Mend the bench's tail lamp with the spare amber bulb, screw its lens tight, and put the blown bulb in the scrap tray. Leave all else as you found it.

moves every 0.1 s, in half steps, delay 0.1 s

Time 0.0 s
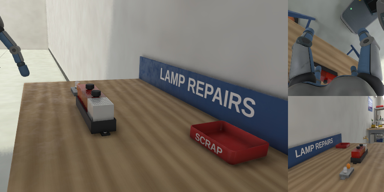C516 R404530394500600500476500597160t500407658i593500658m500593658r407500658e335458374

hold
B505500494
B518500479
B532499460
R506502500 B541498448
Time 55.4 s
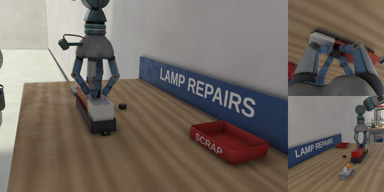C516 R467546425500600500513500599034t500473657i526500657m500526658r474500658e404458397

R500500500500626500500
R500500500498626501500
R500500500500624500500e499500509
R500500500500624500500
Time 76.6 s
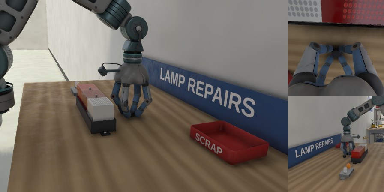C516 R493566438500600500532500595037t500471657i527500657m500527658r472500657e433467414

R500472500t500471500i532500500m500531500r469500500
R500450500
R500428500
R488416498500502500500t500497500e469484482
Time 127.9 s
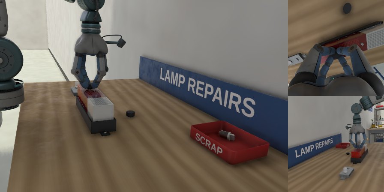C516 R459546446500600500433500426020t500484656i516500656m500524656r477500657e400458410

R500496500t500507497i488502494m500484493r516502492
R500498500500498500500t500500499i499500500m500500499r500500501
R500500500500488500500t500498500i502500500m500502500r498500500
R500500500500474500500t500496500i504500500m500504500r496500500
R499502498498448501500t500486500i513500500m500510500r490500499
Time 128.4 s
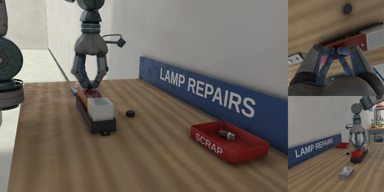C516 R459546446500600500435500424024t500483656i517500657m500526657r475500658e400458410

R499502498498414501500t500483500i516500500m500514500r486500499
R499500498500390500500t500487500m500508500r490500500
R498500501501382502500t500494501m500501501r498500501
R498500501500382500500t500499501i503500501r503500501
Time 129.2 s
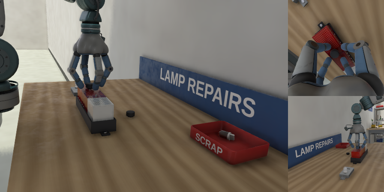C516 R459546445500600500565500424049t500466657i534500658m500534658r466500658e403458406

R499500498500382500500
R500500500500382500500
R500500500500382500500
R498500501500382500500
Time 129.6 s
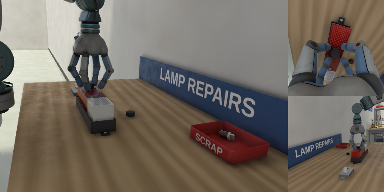C516 R458546445500600500600500499049t500466657i534500658m500534658r466500658e404458404

R498500501500380500500
R500500500500380500500
R500500500500382500500
R500500500500382500500
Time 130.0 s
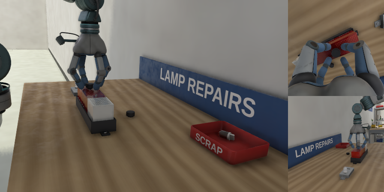C516 R458546445500600500566500575049t500466657i534500658m500534658r466500658e405458402

R498500501500382500500
R498498501500382500500
R497498499499380498500
R497500499499380498500
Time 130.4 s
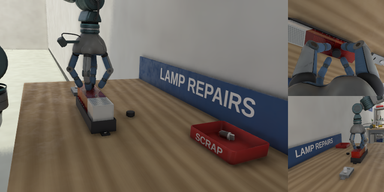C516 R458546446500600501487499599049t500466657i534500658m500534658r466500658e405458402

R500500500500382500500
R500500500500382500500
R500500500500382500500
R497500499499382498500
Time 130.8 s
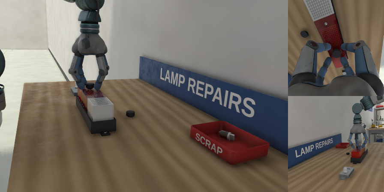C516 R458546445500600500416500555049t500466657i534500658m500534658r466500658e406458401

R500500500500380500500
R498500501500406500500
R500500500500452500500
hold
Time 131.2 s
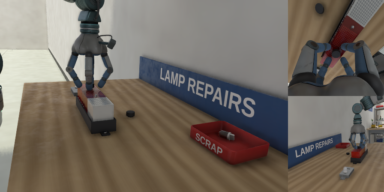C516 R458546445500600500402500479049t500466657i534500658m500534658r466500658e406458401

hold
hold
R500500500500502500500t500505500i494500500m500494500r505500500
R500500500500506500500
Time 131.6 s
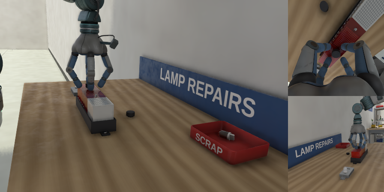C516 R458546445500600500404500473049t500466657i534500658m500534658r466500658e406458401

R500500500500510500500t500505500i494500500m500494500r505500500
R500500500500516500500t500505500i494500500m500494500r505500500
R500500500500530500500t500505500i494500500m500494500r505500500
R500500500500552500500t500505500i494500500m500494500r505500500
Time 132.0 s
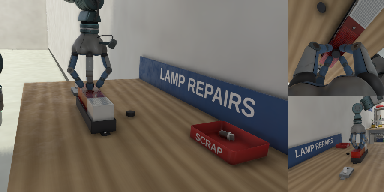C516 R458546445500600500402500482035t500473657i527500658m500527658r472500658e406458401

R500500500500580500500t500505500i494500500m500494500r505500500
R500500500500602500500t500505500i494500500m500494500r505500500e500502496
R500500500500612500500t500505500i494500500m500498500r505500500
R500500500500616500500t500503500i499500499m500499499r505500500
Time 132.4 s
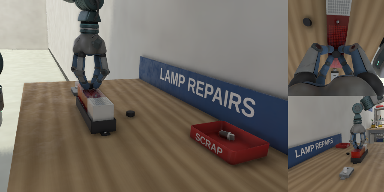C516 R458546445500600500409500541025t500479658i522500658m500522659r478500658e406458400

R501500502500616500500t500504498i492500496m500490496r507500497
R500500500500616500500t500511494i481500490m500478490r518500491
R500500500500616500500t500518489i470500482m500469482r527500483
R500500500501618502500t500519489i469500481m500468481r529500482
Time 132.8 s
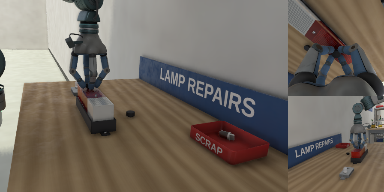C516 R458546445501600500469500595022t500480657i521500658m500521658r480500658e405458401

R500500500501618502500
R500498500500616500500m500469481
R500498500498616501500
R500500500500616500500
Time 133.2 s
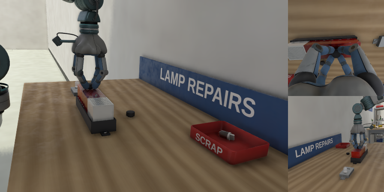C516 R458546445500600500550500586021t500481657i520500658m500520658r480500657e405458402

R500500500500616500500e500500500
R500498500500616500500
R500498500500618500500
R500500500500618500500
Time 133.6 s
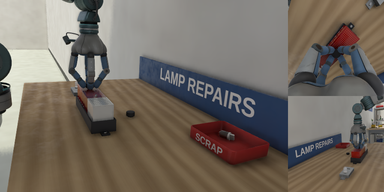C516 R457546445500600500595500531021t500481657i520500658m500520658r480500657e404458402

R500500500501616502500
R502498499501616502500
R502498499500616500500
R500500500500616500500
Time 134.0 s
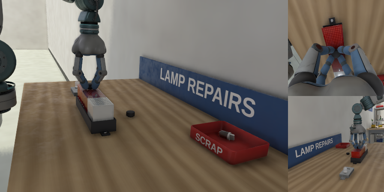C516 R457546445500600500581500441021t500481657i520500658m500520658r480500657e403458404

R500500500500616500500e496500506
R500498500500618500500
R500498500500616500500
R500500500500616500500
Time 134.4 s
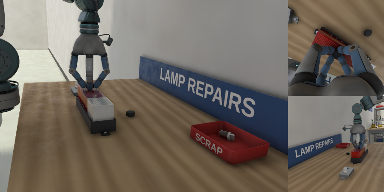C516 R458546446500600500510500400021t500481657i520500658m500520658r480500657e402458406

R499500498500616500500
R499498498500610500500
R499498498500570500500e495500504
R499498498500528500500
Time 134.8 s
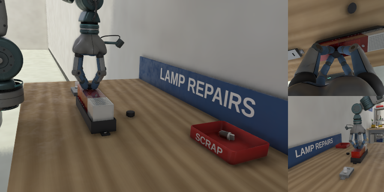C516 R458547446500600500436500423021t500481657i520500658m500520658r480500657e400458409

hold
hold
R499498498500496500500t500513493i477500487m501476486r522500487
R500498500500492500500t500505498i492500496m500491496r508500496
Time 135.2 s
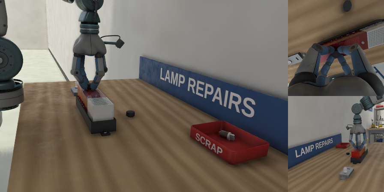C516 R458547446500600500432500426021t500480657i520500658m500520658r480500657e400458409

R500498500500480500500t500499500i501500500m500501500r499500500
R500500500500464500500t500497500i503500500m500503500r497500500
R499500498502430499500t500495500i505500500m500505500r495500500
R500500500502400499500t500494500i506500499m500506499r494500499
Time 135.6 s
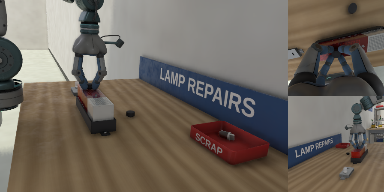C516 R458546445499600500448499414026t500478657i523500658m500523658r478500658e400458409

R500500500500384500500t500495500
R500500500500382500500t500498501i502500500m500502500r498500500
R500500500500382500500
R500498500500380500500
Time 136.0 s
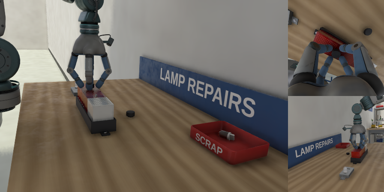C516 R458547445500600500527500404036t500473657i527500657m500528658r473500657e402458407

R500500500500380500500
R500500500500382500500
R500500500500382500500
R500500500500380500500e509502485
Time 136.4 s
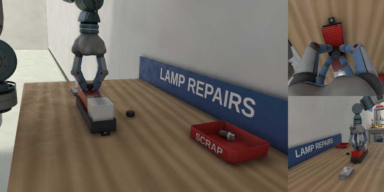C516 R458546445500600500590500457035t500473658i527500658m500527658r473500657e403458405

R500500500500380500500
R500500500500382500500
R501500502500382500500
R500500500500382500500
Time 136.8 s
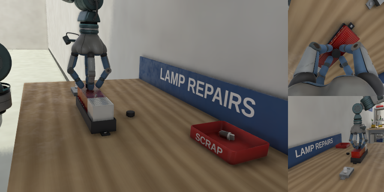C516 R458546445500600500591500541035t500473658i527500658m500527658r473500657e404458402

R499500498500382500500
R500500500500380500500
R501500502500380500500
R500500500500382500500
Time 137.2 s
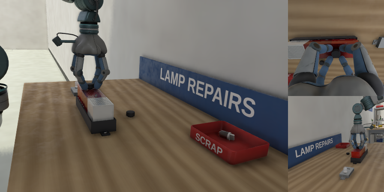C516 R458546446500600500529500596035t500473658i527500658m500527658r473500657e405458401

R500500500500382500500
R500500500500382500500
R500500500500380500500
R500498500499380498500
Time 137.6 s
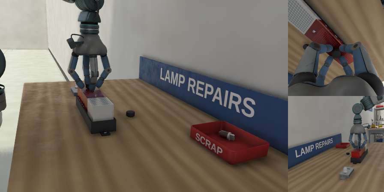C516 R458547445500600500447499585035t500473658i527500658m500527658r473500657e406458401

R500498500499382498500
R500500500500382500500
R500500500500382500500
R500500500500388500500
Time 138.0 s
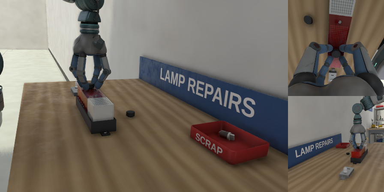C516 R458546446500600500401500515035t500473658i527500658m500527658r473500657e406459401

R499500498500428500500
R500500500500472500500
hold
hold
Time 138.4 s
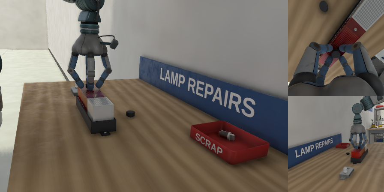C516 R458546445500600500404500473035t500473658i527500658m500527658r473500657e406459400

hold
R500500500500502500500t500506500i494500500m500494500r505500500
R500500500500504500500
R500500500500510500500t500506500m500494500r505500500
R500500500500516500500t500506499i494500499m500494499r505500500
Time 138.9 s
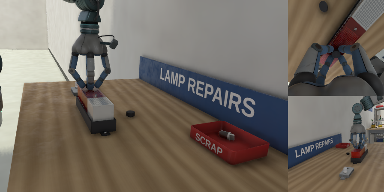C516 R458546445500600500403500475026t500478658i523500658m500523658r477500657e406459401

R500500500500532500500t500501499i499500499m500498499r505500500
R500500500500552500500t500505498i494500498m500493497r505500498
R500500500500580500500t500512494i483500492m500481491r516500492
R500500500500602500500t500519490i472500485m500471484r525500485
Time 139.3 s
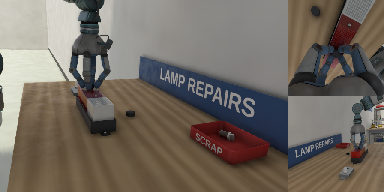C516 R458546445500600500400500504024t500479658i522500658m500522658r479500658e406459401

R500500500500612500500t500520489i470500482m500469481r528500482e501500497
R500500500500616500500
R498500501500616500500r527500483
R500500500500618500500
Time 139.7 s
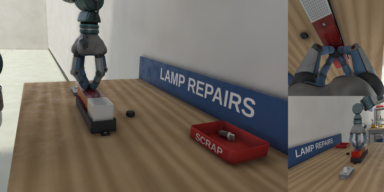C516 R458547445500600500434500575021t500481657i520500657m500520658r480500657e406458401

R500500500500616500500
R500500500500616500500
R500500500500616500500
R501500502500618500500
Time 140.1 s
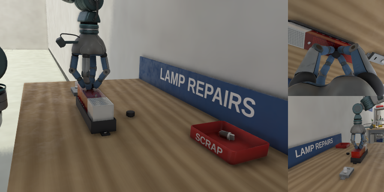C516 R458547445500600500511500599021t500481657i520500657m500520658r480500657e405458401

R501500502500618500500
R501500502500616500500
R501500502500616500500e500500500
R501500502500616500500
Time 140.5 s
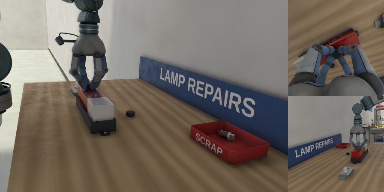C516 R457547445500600500581500558021t500481657i520500657m500520658r480500657e404458403

R500500500500616500500
R500500500500616500500
R500500500500616500500
R502500499500616500500
